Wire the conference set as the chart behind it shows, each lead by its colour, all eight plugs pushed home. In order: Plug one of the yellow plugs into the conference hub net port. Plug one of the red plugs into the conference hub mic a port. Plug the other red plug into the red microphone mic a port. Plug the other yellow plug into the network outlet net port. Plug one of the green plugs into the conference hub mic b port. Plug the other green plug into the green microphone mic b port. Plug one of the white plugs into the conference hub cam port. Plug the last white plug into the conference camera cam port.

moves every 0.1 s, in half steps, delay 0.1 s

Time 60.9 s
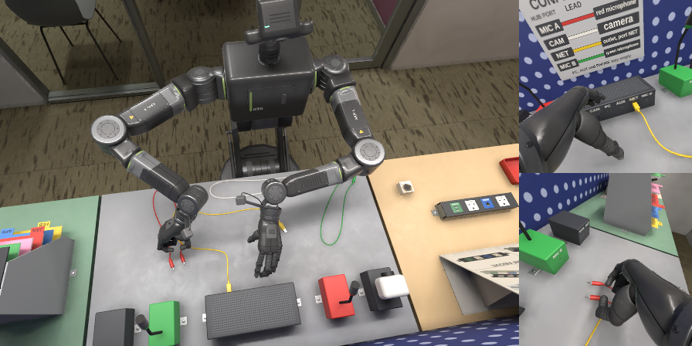C563 R441742297512591460402505481009t517529606i518562607m506543573r490540565l478539559e400677366 L504730291466587465475527593096t515512623i521394624m504394625r487393622l472396602e589690360

R500540502
R500516502m500500501
hold
hold
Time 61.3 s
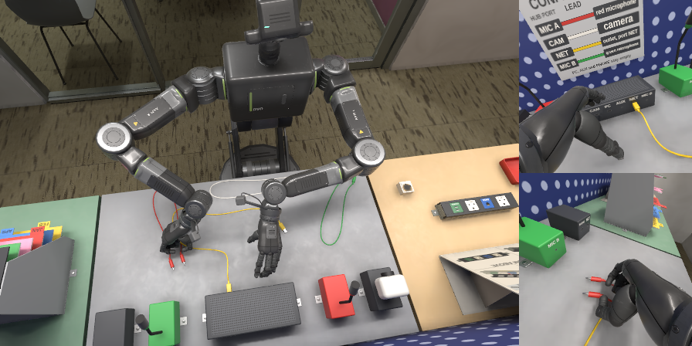C563 R440750297508591460402500480010t517529607i518565608m506543574r490540566l478539560e402680363 L504730291466587465475527593096t515512623i521394624m504394625r487393622l472396602e589690360

hold
R506512482
R511526467498498500500e522506479
R510536471e524510479
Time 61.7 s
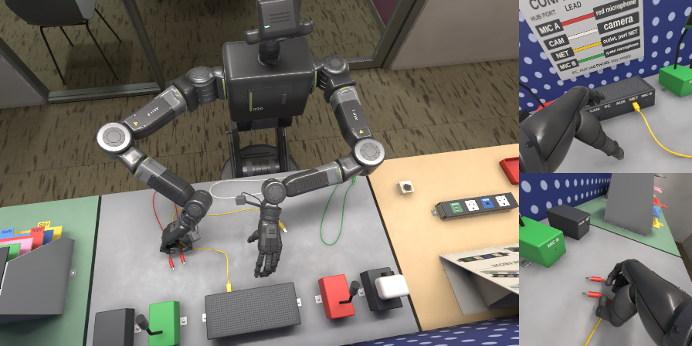C563 R440751297508591460402500480010t517529607i518565608m506544574r490540566l478539560e402680363 L504730291466587465475527593096t515512623i521394624m504394625r487393622l472396602e589690360

R506532489
R502526502500500500500
R501516504
hold
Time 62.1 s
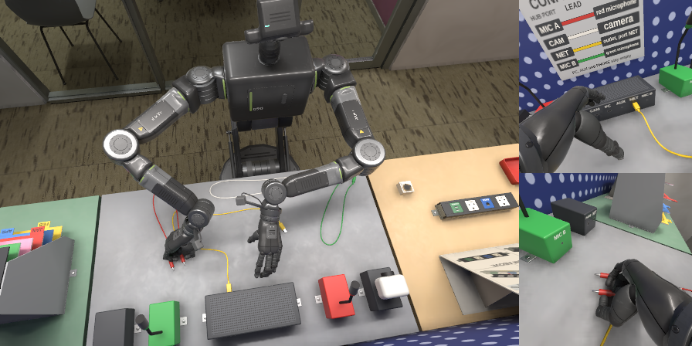C563 R442758292508591460402500479010t517529607i518564608m506544574r490540566l478539560e406682360 L504730291466587465475527593096t515512623i521394624m504394625r487393622l472396602e589690360

Ri499500500
hold
hold
hold
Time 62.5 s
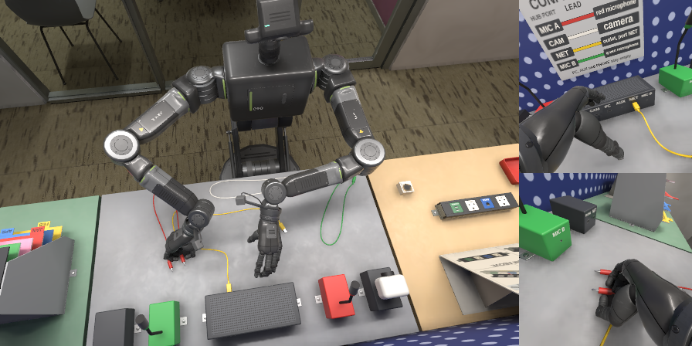C563 R442759293508591460402500479010t518529606i518565608m506544574r490540566l478539560e406683360 L504730291466587465475527593096t515512623i521394624m504394625r487393622l472396602e589690360

Rt500503500i500497500
R502500502t500505500i501495500
hold
Ri501495500
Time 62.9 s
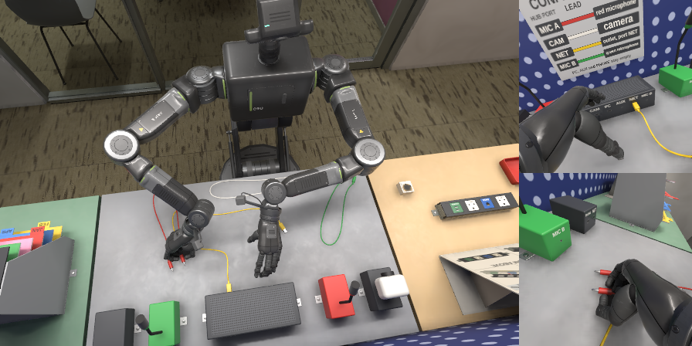C563 R442759293508591460402500479007t518532606i518562608m506544574r490540566l478539560e406683360 L504730291466587465475527593096t515512623i521394624m504394625r487393622l472396602e589690360

R500498502i500495500
Rt499501500i500495500
Rt500499499i500498499l501500499
Rt500504497i501496497m500500497r500500497l501500498
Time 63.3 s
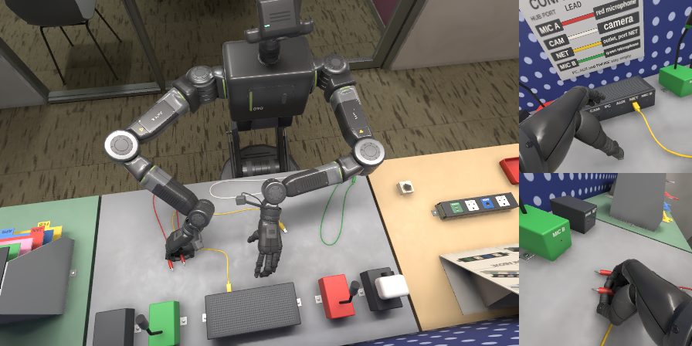C563 R442759293508591460402500479002t518534607i518558608m506543574r490540566l478539560e406683360 L504730291466587465475527593096t515512623i521394624m504394625r487393622l472396602e589690360

Rt501509495i502492495l501500497
Rt501506497i501495497m500500497r500500497
Rt500504499i500496499m500500497r500500497l501500497
Rm500500497r500500497
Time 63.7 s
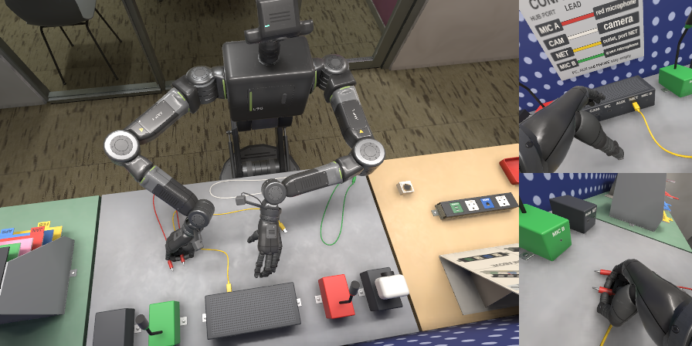C563 R442759293508591460402500479001t518534605i519556607m506544571r490540563l479539557e406683360 L504730291466587465475527593096t515512623i521394624m504394625r487393622l472396602e589690360

Rm500500497r500500497l500500498
Rt500504498m500500497r500500497l500500498
hold
Rm500500497r500501497l500501498
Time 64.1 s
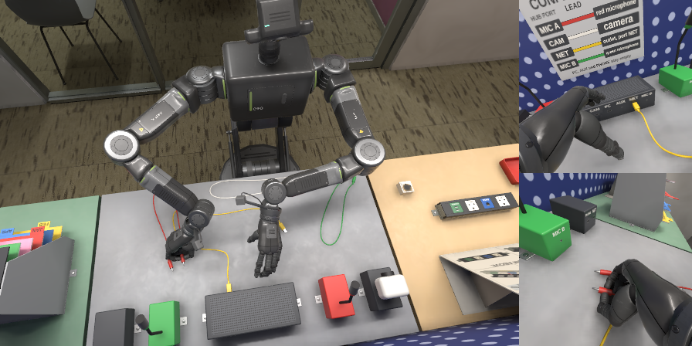C563 R442759293508591460402500479001t518534606i519556608m506544568r490540560l479539554e406683360 L504730291466587465475527593096t515512623i521394624m504394625r487393622l472396602e589690360

hold
Rm500500497l500501498
hold
Rm500501498r499501499l500501499
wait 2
Rr500502499 L507498503506494507500
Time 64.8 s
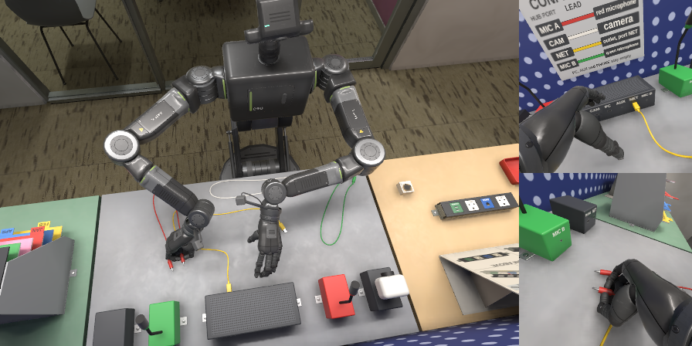C563 R442759293508591460402500479001t518534606i519557608m506545563r490542556l478541551e406683360 L504730291466587465475527593096t515512623i521394624m504394625r487393622l472396602e589690360

L513496501511488514500
L518496500517482521500
L522494499520480524500
L525496501520478526500
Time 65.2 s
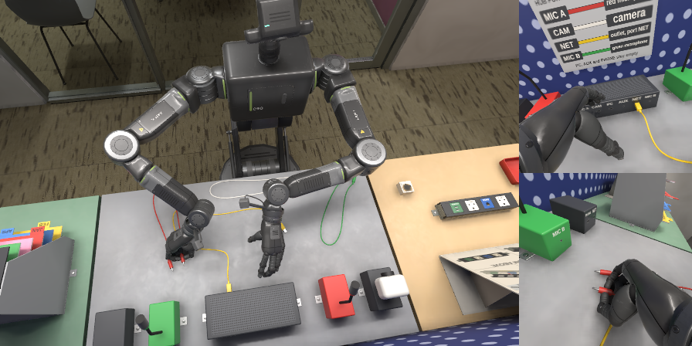C563 R442759293508591460402500479001t518534606i519557608m506545563r490543556l478541551e406683360 L506730291460586469465517592096t515512623i521394624m504394625r487393622l472396602e590691360

L525496501522476526500
L523496501522476528500
L523496501522476528500
L525498501522478526500
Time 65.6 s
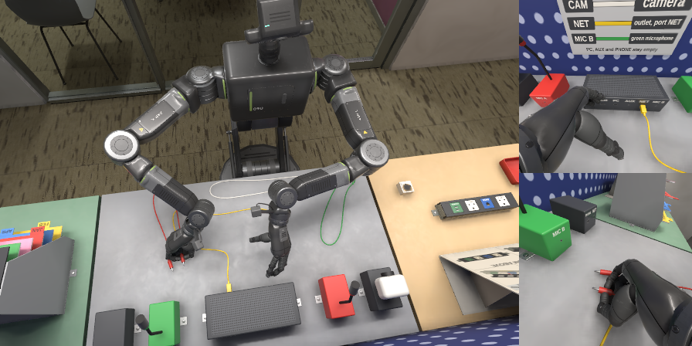C563 R442759293508591460402500479001t518534606i519557608m506545563r490543556l478541551e406683360 L510729291449582474449495586096t515512623i521394624m504394625r487393622l472396602e592693361

L525496501522478526500
L523494501520476528500
L523496503520476528500
L523498503522476526500
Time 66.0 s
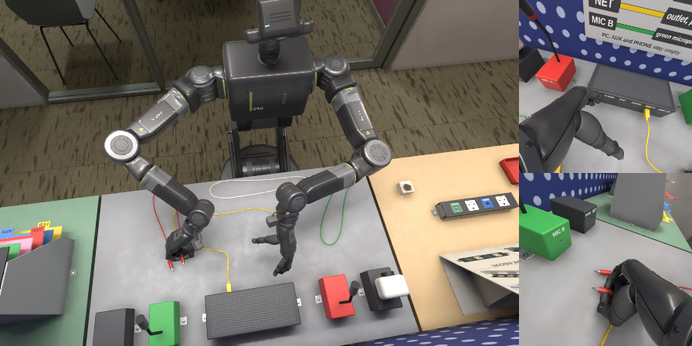C563 R442759293508591460402500479001t518534606i519557608m506545563r490543556l478541551e406683360 L514729291438575477439473575096t515512623i521394624m504394625r487393622l472396602e595695363

L523498501522476526500
L521496502521474524500
L523498503521472524500
L521496504520472524500
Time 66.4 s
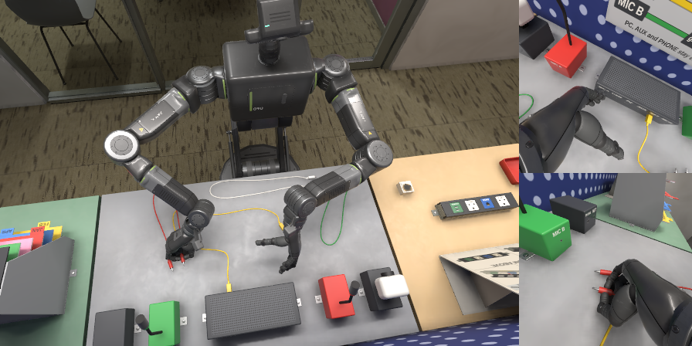C563 R442759293508591460402500479001t518534606i519557608m506545563r490543556l478541551e406683360 L518728291430567476434452558096t515512623i521394624m504394625r487393622l472396602e597698364

L521496504520472524500
L521496504521472522500
L521498504521472522500
L519498504520474524500
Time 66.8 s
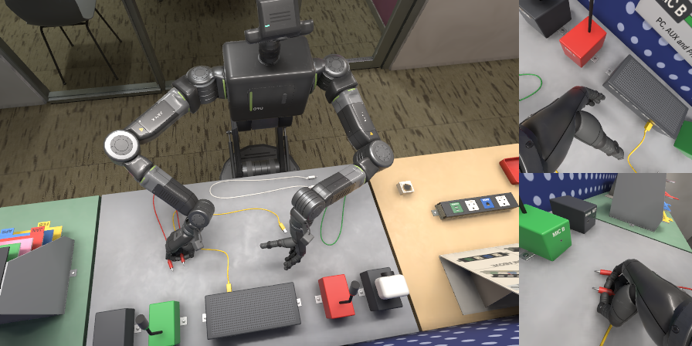C563 R442759293508591460402500479001t518534606i519557608m506545563r490543556l478541551e406683360 L522728291425559471434435537096t515512623i521394624m504394625r487393622l472396602e599700365

L521498504520472524500
L521496504521472524500
L521496504521472522500
L519496504521472522500
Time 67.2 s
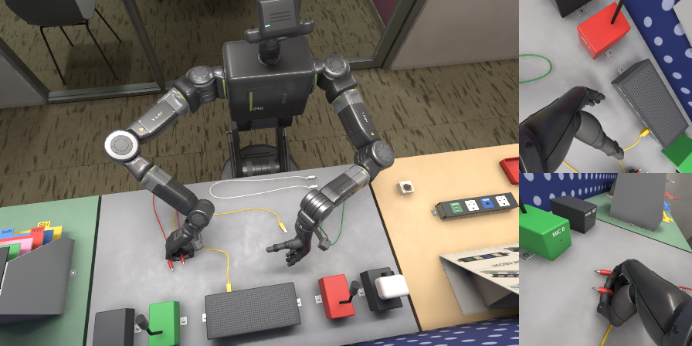C563 R442759293508591460402500479001t518534606i519557608m506545563r490543556l478541551e406683360 L525727291422551464441420515096t515512623i521394624m504394625r487393622l472396602e601702367

L519496504519472523500
L519498504521472524500
L519498504521472524500
L519496504521472522500
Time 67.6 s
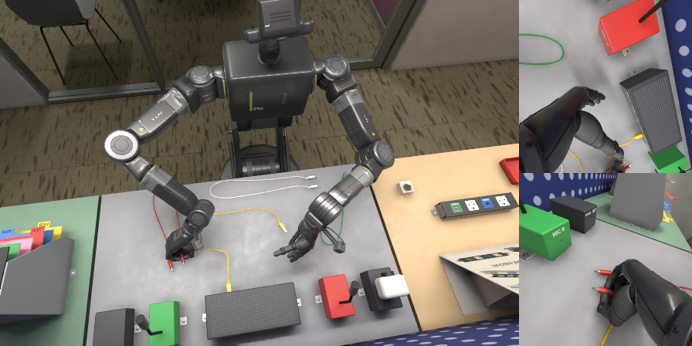C563 R442759293508591460402500479001t518534606i519557608m506545563r490543556l478541551e406683360 L529727291422544455454412492096t515512623i521394624m504394625r487393622l472396602e602705368

L519496504521472520500
L519496504523472520500
L517496504523472520500
L517494504521470522500
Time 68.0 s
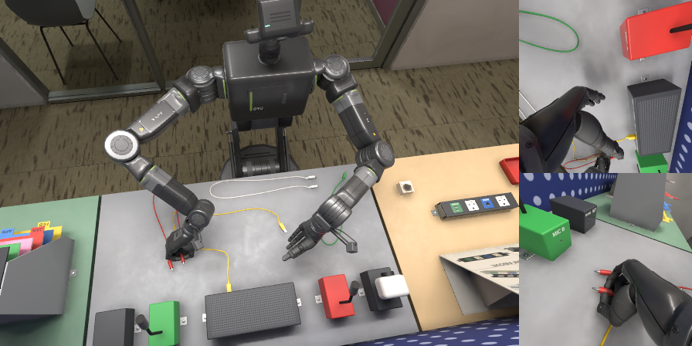C563 R442759293508591460402500479001t518534606i519557608m506545563r490543556l478541551e406683360 L532727291426541447470409472096t515512623i521394624m504394625r487393622l472396602e604706369

L517496504521470522500
L519496504521472522500
L519496504523472520500
L519494504523472520500
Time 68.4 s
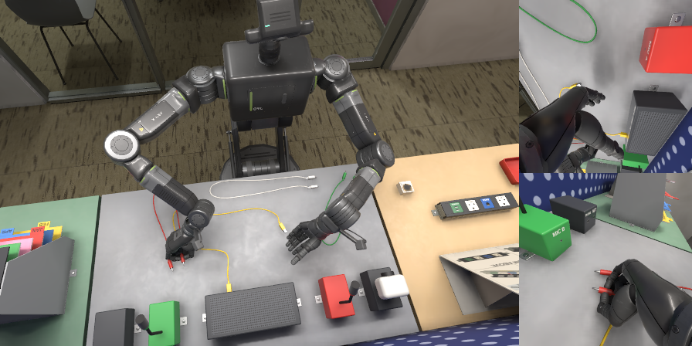C563 R442759293508591460402500479001t518534606i519557608m506545563r490543556l478541551e406683360 L536726291432539438491412454096t515512623i521394624m504394625r487393622l472396602e605708370

L517496503523472520500
L517496503523472522500
L517496503523472522500
L517494504523472522500
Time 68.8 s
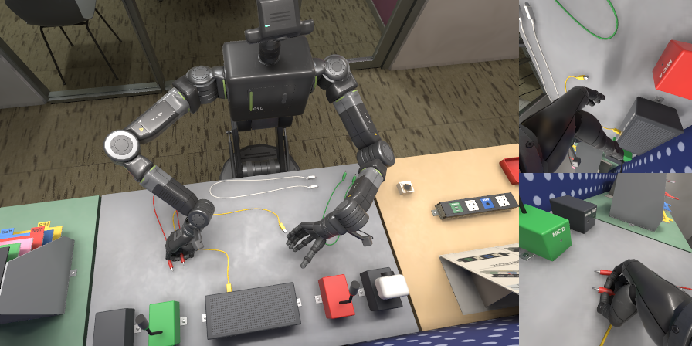C563 R442759293508591460402500479001t518534606i519557608m506545563r490543556l478541551e406683360 L539726291439540432513420441096t515512623i521394624m504394625r487393622l472396602e606710372

L517494504523472520500e502516508
L517494504523472522500
L517494503523474522500
L519494502525474521500
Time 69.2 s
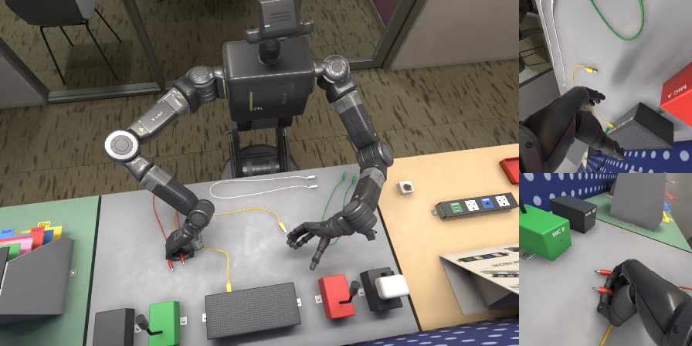C563 R442759293508591460402500479001t518534606i519557608m506545563r490543556l478541551e406683360 L543725292446543428535434434096t515512623i521394624m504394625r487393622l472396602e607713373

L519494502525474521500
R500492502 L519494502525472521500
R500484502 L517494503523474520500
R502468502 L517494503523474520500
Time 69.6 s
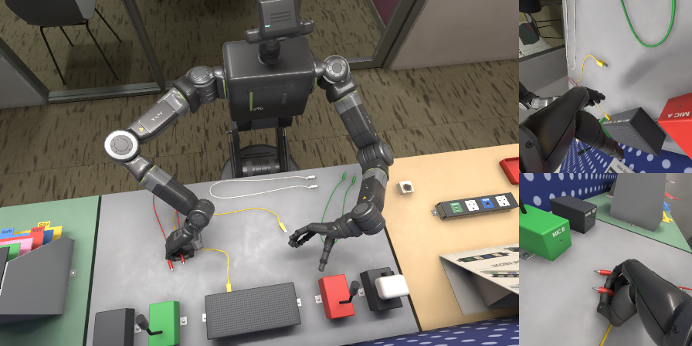C563 R442759293508591460402500479002t518534606i519557608m506545563r490543556l478541551e406683360 L547724292453549426556452433096t515512623i521394624m504394625r487393622l472396602e608714375

R507456503500500498500 L517494503525474521500
R527452502502500491500 L519494502525474521500
R554456503503502485500 L519494502525474521500
R583470505506504478500 L518494500525474521500
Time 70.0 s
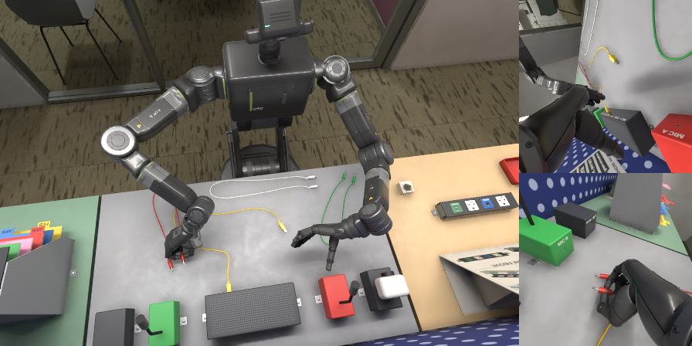C563 R445751293512591460402504480002t518534606i519557608m506545563r490543556l478541551e405680361 L550724292459555427573472438096t515512623i521394624m504394625r487393622l472396602e609716376

R601482505506504472500 L518494500525474523500
R608490508505506468500e542498468 L519494502525476523500
R610492507505506468500 L519494502525476523500
R610490507507506468500 L519494502523478524500
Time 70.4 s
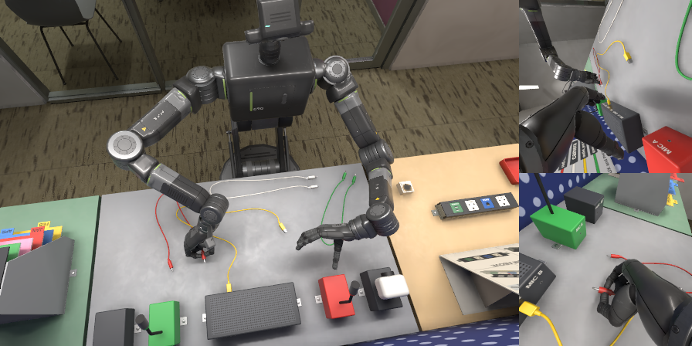C563 R465748294527589463404523484002t518534606i518557608m506545563r490543556l478541551e411679356 L554723292462561431586495448096t515512623i521394624m504394625r487393622l472396602e611718378

R610492507507504468500i501496498l500501500 L518494500523478524500
R608494508507504468500 L518494500526478525500
R608492508505504468500 L518494500526478525500
R608492508505506468500 L519494502526478525500
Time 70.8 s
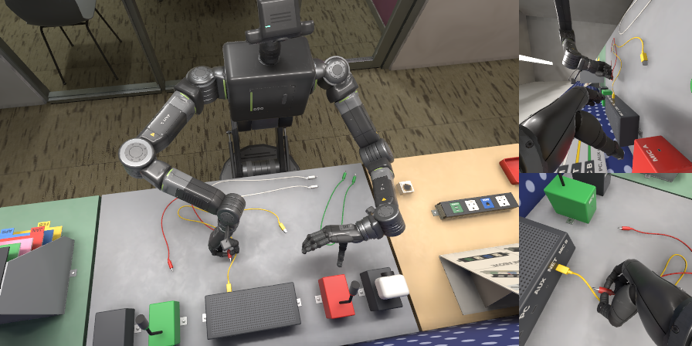C563 R484747295542584466409541488002t518534606i519557608m506545563r490543556l478542551e420681350 L557723292462566435591514461096t515512623i521394624m504394625r487393622l472396602e612720380

R608492510505506468500 L519496502525478523500
R610494509507504468500t500505498i501495498 L518494500525478523500
R610494507507504468500i501494497e553516481 L518494500526478525500
R606500500505504468500e555518482 L516494501526478525500
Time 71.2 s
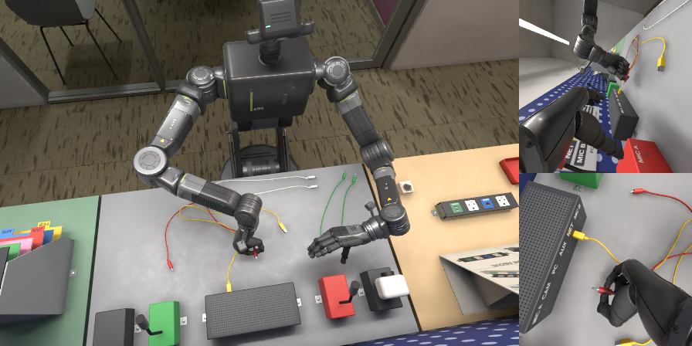C563 R509745297560573468421562494001t518534606i519556608m506545563r490543556l478542551e430684346 L561722292459571442591537482096t515512623i521394624m504394625r487393622l472396602e613722382

R598506489506506472500 L518494500523478524500
R568518473504504481500t501506497i501494497 L515494501521482520500
R536524460t501508497i501493497 L513496501518486517500
R507520468t501509496i501492496 L504496501510492510500
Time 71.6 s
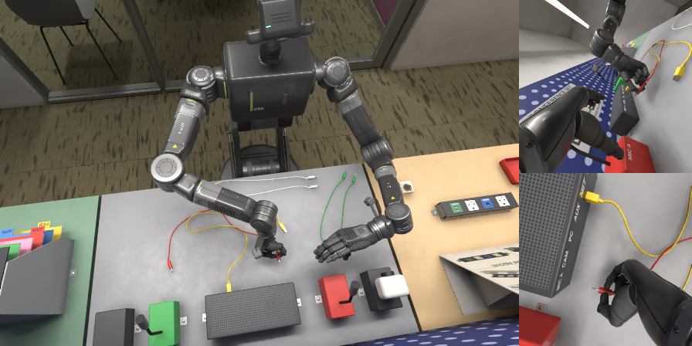C563 R527747293570564469432574499001t518534606i519556608m506545563r490543556l478542551e441688343 L564722292456573448585553501096t515512623i521394624m504394625r487393622l472396602e615724385

Rt501510495i502491495
Rt501508496i502492496
Rt500505498i501495498
hold
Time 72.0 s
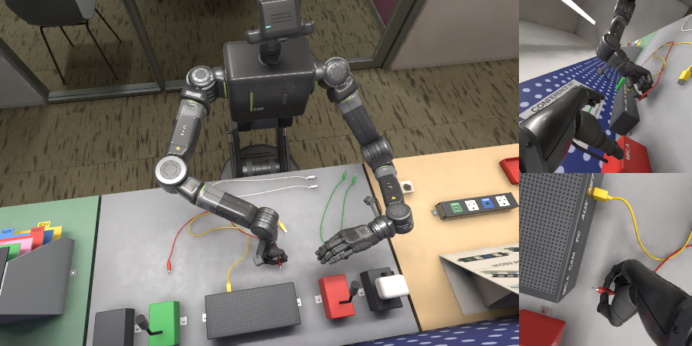C563 R527749290570564469433574499001t518534607i520556608m506545563r490543556l478542551e443690342 L565722292455573449583555505096t515512623i521394624m504394625r487393622l472396602e615724386

Rt500505497
hold
L497498503
hold
